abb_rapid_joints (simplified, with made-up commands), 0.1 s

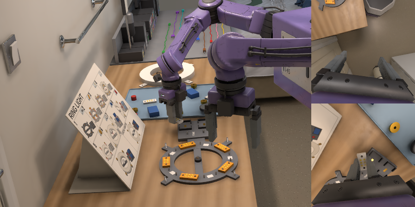R joints 110 65 57 115 -64 -87 -48, 449 -285 53, 0 -1 -100, -86 -51 0, 23. L joints 152 57 40 102 84 111 -139, 472 328 281, 0 0 -100, -72 69 0, 94. Torso joints 650. Base. Camera 855 1316 868, -19 -89 -41, -96 26 -12
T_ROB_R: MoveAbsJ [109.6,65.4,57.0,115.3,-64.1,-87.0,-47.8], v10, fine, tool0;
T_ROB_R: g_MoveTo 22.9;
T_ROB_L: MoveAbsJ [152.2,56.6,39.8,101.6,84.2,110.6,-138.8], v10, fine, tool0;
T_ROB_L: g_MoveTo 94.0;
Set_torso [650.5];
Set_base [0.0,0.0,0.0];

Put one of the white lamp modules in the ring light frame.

T_ROB_R: MoveAbsJ [108.8,58.1,58.2,120.2,-64.5,-85.1,-47.0], v300, fine, tool0;
T_ROB_R: g_MoveTo 16.9;
T_ROB_L: MoveAbsJ [152.2,56.6,39.8,101.6,84.2,110.5,-138.8], v10, fine, tool0;
